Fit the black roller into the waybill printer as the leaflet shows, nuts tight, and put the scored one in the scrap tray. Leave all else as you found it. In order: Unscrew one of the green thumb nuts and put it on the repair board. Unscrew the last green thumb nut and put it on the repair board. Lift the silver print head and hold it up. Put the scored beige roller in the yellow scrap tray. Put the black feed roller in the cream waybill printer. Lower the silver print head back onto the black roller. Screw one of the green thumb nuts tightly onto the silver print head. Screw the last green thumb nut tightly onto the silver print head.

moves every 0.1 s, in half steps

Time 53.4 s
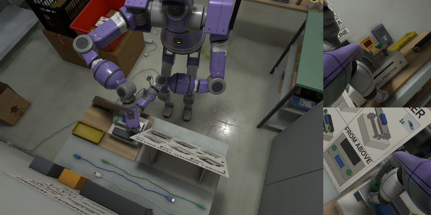C563 R452744345500600501499501400019t516523624i515570626m507543574r490541566e397681421 L448758372464585463559552561060t515491624i524415626m506415625r490460566e556736399

R500500498500602500500 Lm500509500
R500502498500600500500e552516442
R500502498500600502500 Lm501509500
R500500498500600502500
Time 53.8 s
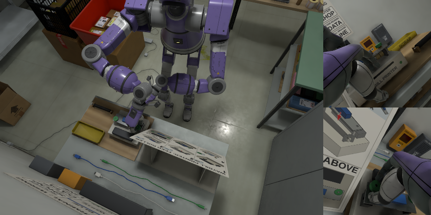C563 R452744344501600499432500427019t516523624i515570626m507543574r490541566e408685410 L448758372464585462559552562060t515491624i524415626m506415625r490460566e556736399

R500502500502600501500e573518444
R500502500502578501500 Lm500510499
R500502500502538501500
hold
